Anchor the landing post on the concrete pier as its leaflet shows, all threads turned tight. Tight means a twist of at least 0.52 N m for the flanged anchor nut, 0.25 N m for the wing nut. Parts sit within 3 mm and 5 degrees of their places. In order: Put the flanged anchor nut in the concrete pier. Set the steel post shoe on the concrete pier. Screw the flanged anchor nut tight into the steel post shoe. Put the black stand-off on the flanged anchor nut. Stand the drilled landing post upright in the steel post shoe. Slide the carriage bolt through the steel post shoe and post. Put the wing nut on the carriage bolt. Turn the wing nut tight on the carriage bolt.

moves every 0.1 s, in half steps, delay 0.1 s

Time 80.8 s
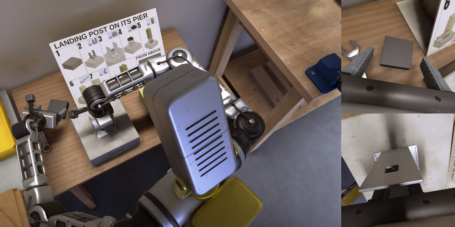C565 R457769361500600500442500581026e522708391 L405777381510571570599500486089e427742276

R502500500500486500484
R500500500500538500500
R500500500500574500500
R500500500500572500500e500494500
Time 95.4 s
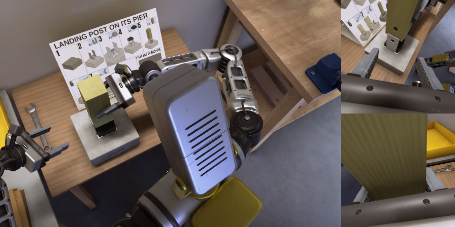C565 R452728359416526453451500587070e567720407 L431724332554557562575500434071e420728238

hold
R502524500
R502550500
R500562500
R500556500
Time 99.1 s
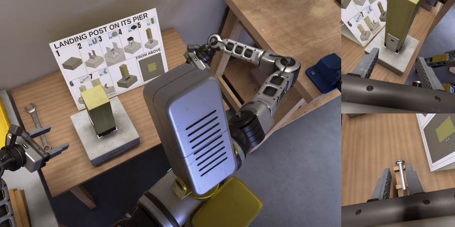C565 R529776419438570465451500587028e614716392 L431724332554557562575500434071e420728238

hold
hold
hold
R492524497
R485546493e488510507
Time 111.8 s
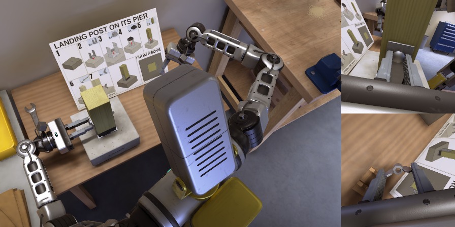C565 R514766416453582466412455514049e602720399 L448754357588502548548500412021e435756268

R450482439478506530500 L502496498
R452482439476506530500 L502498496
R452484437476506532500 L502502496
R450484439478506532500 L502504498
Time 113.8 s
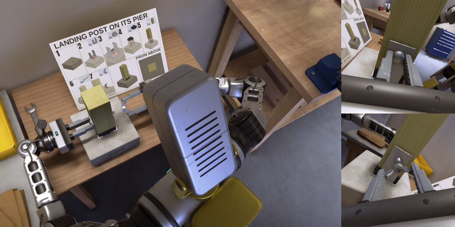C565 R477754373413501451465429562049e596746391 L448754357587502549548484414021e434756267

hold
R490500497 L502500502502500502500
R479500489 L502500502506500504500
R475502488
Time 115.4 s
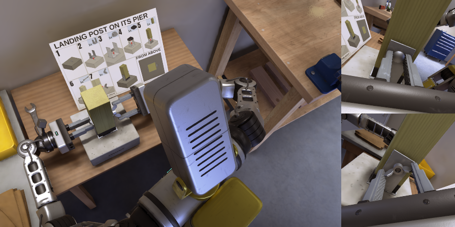C565 R468754369413501451465430562049e588749392 L448754357587502549548483414021e434756267

R496500498467502482500
R494500498465502480500
R494500498465502480500
R496500498467502482500
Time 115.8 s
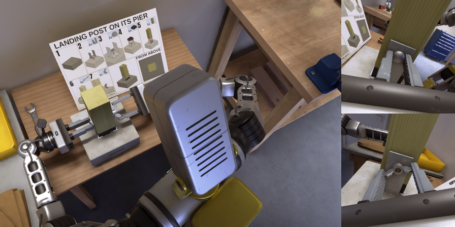C565 R468754368413501451457453577049e588747393 L448754357587502549548483414021e434756267

R496500500467502482500
R498500502469502482500 L504500502500500500510
R504500504479502489500 L504500502500500500508
R509500507
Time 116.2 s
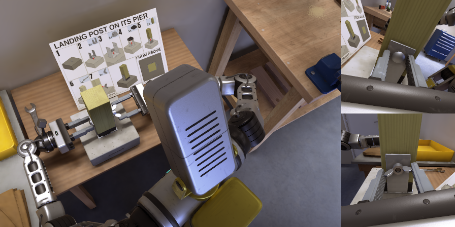C565 R468754368413501451452477585049e588745394 L448754357587502549548483414031e434756267

L502502502
hold
R506500506500500500500
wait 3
R502500504500500500516 L504500502500500500489
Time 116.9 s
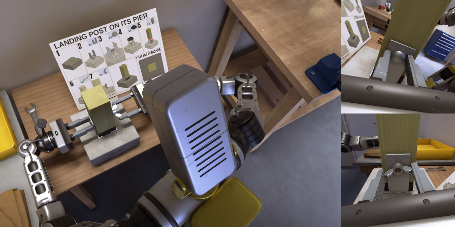C565 R469754369413501451452479585049e588745394 L448754357587502548548483414029e434756267

R500502502
R500518502
R504534502498502500500e499514490
R511536487486502495500
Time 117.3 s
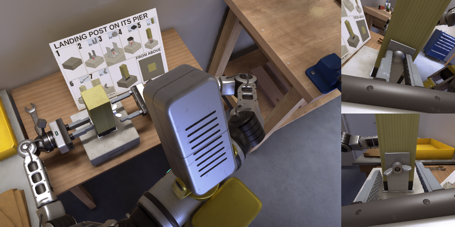C565 R469756369413501451452479585065e588746394 L448754357588502548548483414022e434756267

R520528465475500488495
R527512450471500484500 L504500504504500502500
R529494448471500484492 L504500504508500505500
R525464454471500484500 L504500504510500505500
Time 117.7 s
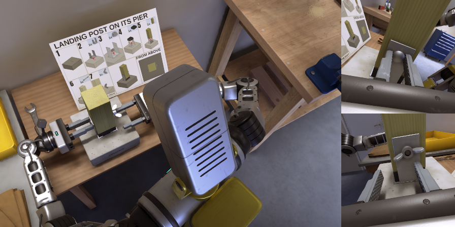C565 R472761362412500452452496588060e592748391 L448754357588502548548484414022e434756267

R518440467469500484500 L504500504510500505500
R504428494469500484500
R489428521471498484500
R475448546471498486500
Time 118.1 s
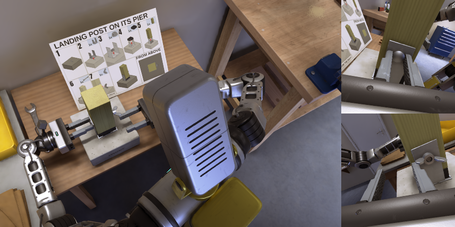C565 R476751356412500452454523586052e595741395 L448754357588502548548491413022e435756268

R468480560471500486500 L504500502
R470518558471500484500
R477544544471500484500
R491556517471502484500
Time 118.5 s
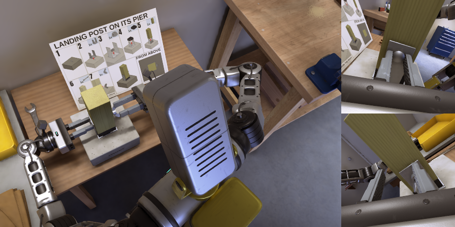C565 R470745366413500451457546577052e589735399 L448754357587502549549491413022e435756267

R507556487471502486500e501520490
R523540460483502491500e517516487
R530514444
R528476446500500500500
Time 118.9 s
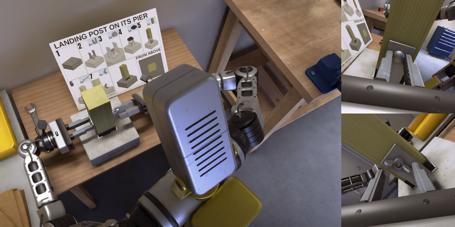C565 R471756365412500452463564567052e589739397 L448754357588501548548491413022e435756267

R521450458
R507436485500498500500
R493436515
R477456544
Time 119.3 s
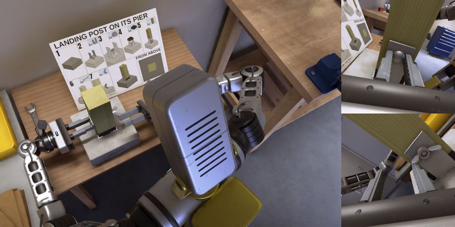C565 R475747357412500452463564567052e593736398 L448754357587502549548491413022e435756267

R470482558
R472520554
R479548542
R493564515
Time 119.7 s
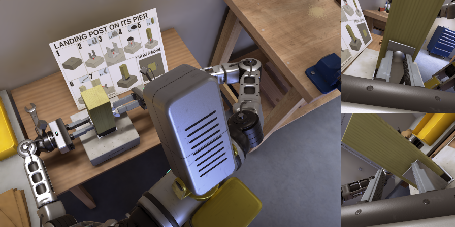C565 R469743367413500451463564567052e588732401 L448754357587502549549491413022e435756267

R507564485
R523546458
R530518442
R530482444
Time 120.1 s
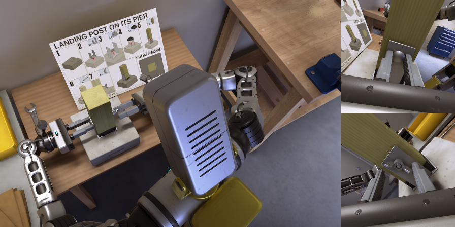C565 R470756365412500452463564567052e589739397 L448754357588501548548491413022e435756267

R523454456
R509436483
R493434513
R479454540
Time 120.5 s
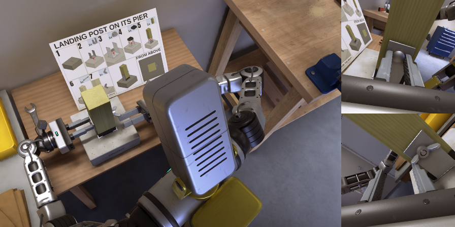C565 R475748357412500452463564567052e593736398 L448754357587502548548491413022e435756267

R470480556e475476518
R472516554
R477544546
R491564517
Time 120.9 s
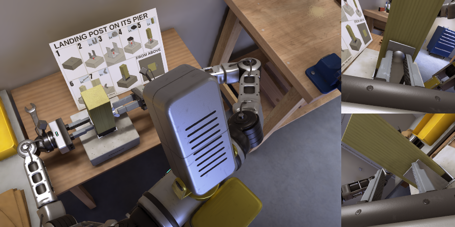C565 R469743367413500451463564567052e588731401 L448754357587502549549491413022e435756267

R505566492
R522548462
R530522444
R530486442
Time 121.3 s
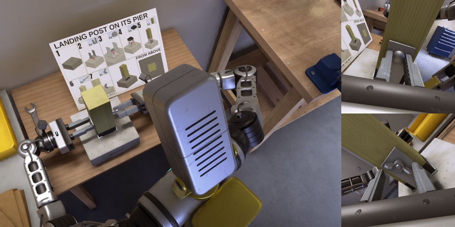C565 R470756366412500452463564567052e588739398 L448754357588501548548491413022e435756267

R525456454
R511438481
R495434508
R480450535
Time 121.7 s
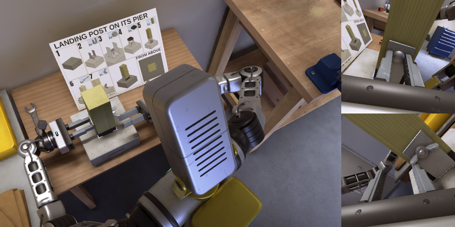C565 R474748357412500452463564567052e592736398 L448754357587502548548491413022e435756267

R472474554
R470512556e473496510
R475542546e476514502
R493558515
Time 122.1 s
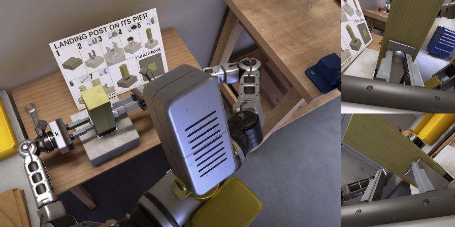C565 R469743366413500451463564567052e588731401 L448754357587502549549491413022e435756267

R505556492
R509536487
R504516494500500498497
R498504504
